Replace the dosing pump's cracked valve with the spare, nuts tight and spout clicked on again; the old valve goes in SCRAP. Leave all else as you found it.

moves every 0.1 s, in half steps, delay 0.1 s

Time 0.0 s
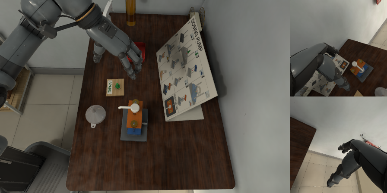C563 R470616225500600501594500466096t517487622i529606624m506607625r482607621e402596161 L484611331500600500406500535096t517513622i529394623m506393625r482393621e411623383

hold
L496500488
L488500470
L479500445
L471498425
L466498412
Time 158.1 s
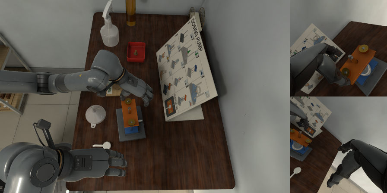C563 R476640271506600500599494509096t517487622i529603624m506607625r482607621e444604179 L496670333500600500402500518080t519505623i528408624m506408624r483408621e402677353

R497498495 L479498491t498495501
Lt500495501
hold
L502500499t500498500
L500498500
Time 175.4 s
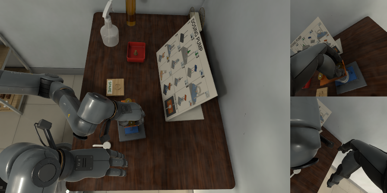C563 R476640270506600500599494509096t517487622i529603624m506607625r482607621e444604179 L495670308501600500405501470021t517473624i525436625m506435625r486437621e411670348

Lt501485495i500505497m500501498
Lt502476490i499511495m500505496
Lt502475490i499513495
Lt502474490i499515495m500510496r500502500
Lt502475491m500510497r500503500
hold
L502498504500504500500
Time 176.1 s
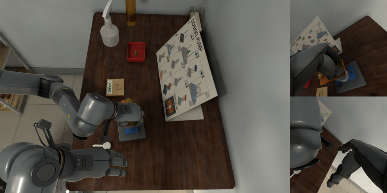C563 R476640270506600500599494509096t517487622i529603624m506607625r482607621e444604179 L495670308500600500405500470018t517470623i525437624m506434624r486440621e411670348

L502500504500524500500
L502500504500546500500
L502500504498556501500
L503500501498554501500
L503500501498542501500
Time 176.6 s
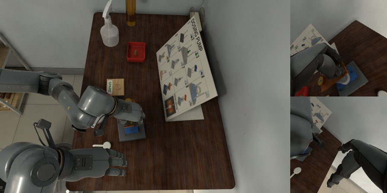C563 R476640271506600500599494509096t517487622i529603624m506607625r482607621e444604179 L495670308500600501400500505018t520471623i525437624m506435624r486440621e408670353

L503500501500530500500
L503500501500522500500t498474490
L502500499499520498500
L503500501497520499500
L505498504498524501500t498474490i499511496
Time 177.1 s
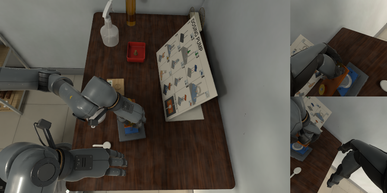C563 R476640270506600500599494509096t517487622i529603624m506607625r482607621e444604179 L495670307500600500403500526017t519470623i525439623m506435624r486440621e407670355

L505498504500536500500
L505498504500550500500
L506498506498556501500
L507498508498554501500i500508498m500509497
L509498509499542498500t496476491i500505499m500510496
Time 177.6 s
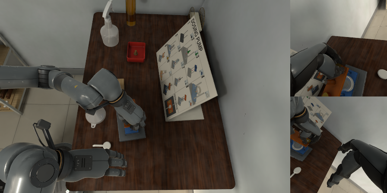C563 R476640270506600500599494509096t517487622i529603624m506607625r482607621e444604179 L494670307500600501420499560013t520468622i524443622m506435624r486440621e408667358

L509498509499528498500
L508498507499520498500
L508498507500520500500t494480491m500512495
L508498507500520500500
L508500507500518500500
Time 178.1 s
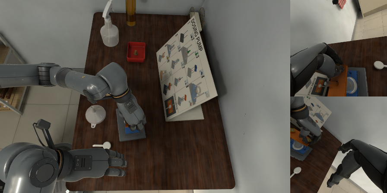C563 R476640270506600500599494509096t517487622i529603624m506607625r482607621e444604179 L494670307500600501437500577007t520464622i524446622m506433624r486440621e410664359

Lt494483493i500500499m500514495
hold
hold
L510498506t497492497i500500501m500507497
L510496506t501500500i500500501m500501500
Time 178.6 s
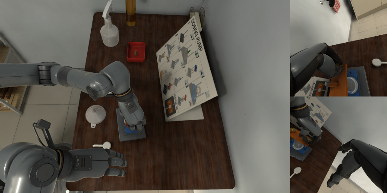C563 R476640270506600500599494509096t517487622i529603624m506607625r482607621e444604179 L494670307500600501442499581007t520463621i524446621m506433625r486440621e410664359

Lt500501500m500499500r500499500
L507498505499496498500t499501500i500499500m500498500r500498500
L507498508499466498500t498502499i500499499m500498499r500497500
L505498509502434499500t498502499i500498499m500498499r500496500
L504500507504418498500t496512501i501486501m500492500r499488500
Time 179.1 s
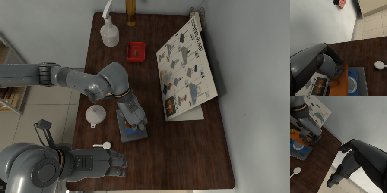C563 R476640270506600500599494509096t517487622i529603624m506607625r482607621e444604179 L495670307500600500424500565014t521466621i524443622m506429625r486438621e409666359

L505500504504414498500t497514502i502482502m500492500r499488500
L504502507501412497500t497512502i502478503m500493500
L502502504501414497500i501484501m500499500
L499500498503416496500i500496501m500503500
L500496496504422498500t499495501i500503501m500503500r500504500
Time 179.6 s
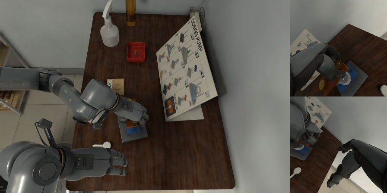C563 R476640271506600500599494509096t517487622i529603624m506607625r482607621e444604179 L495670309500600500400500491042t517480623i527420624m506422625r485426621e409670352

L500498496502450499500t500489500i499511500m500507500r501509500
L499502498t500488500i499512500m500511500r501513500
Lt500490500i499513500m500512500r501511500
Lt500498500i500499500m500499500r501506500
Lt500497500i500498499m500497499
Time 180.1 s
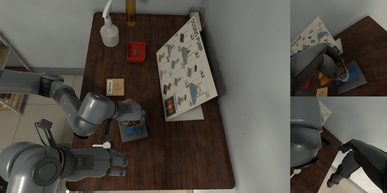C563 R477640271506600500599494509096t517487622i529603624m506607625r482607621e444604179 L496670308501600500405501469023t517468624i526429626m506430626r486439621e411670348

Lt501492497i499509497m500506498r500499500
Lt502482493i499517496m500511497
Lt503476489i498522494m500514496
L498500501i498520495
Lm500511497
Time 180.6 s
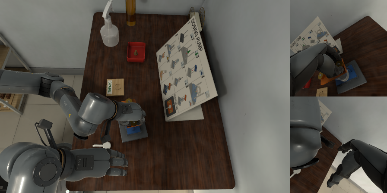C563 R477640270506600500599494509096t517487622i529603624m506607625r482607621e444604179 L496670308500600500405501470019t517465622i526430625m506429625r486438621e411670348

L496500502500504500500
L498500501500524500500
L498500501499544503500
L498500501499554503500
L497500499498558501500
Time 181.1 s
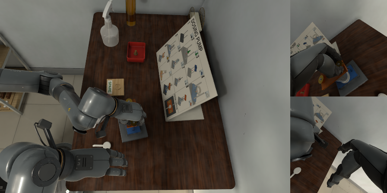C563 R476640271506600500599494509096t517487622i529603624m506607625r482607621e444604179 L496670308501600501400501501018t519465622i526430625m506431625r486438621e409670353

L498500496498558501500
L498500496498556501500
L499500498500486500500t498478491
hold
hold
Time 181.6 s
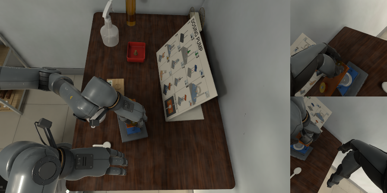C563 R476640270506600500599494509096t517487622i529603624m506607625r482607621e444604179 L496670308501600501400501510018t518465622i526431625m506430625r486438621e408670354

hold
L499500503
L498500501500504500500
R500500500 L499500503500512500500
L499500503500520500500
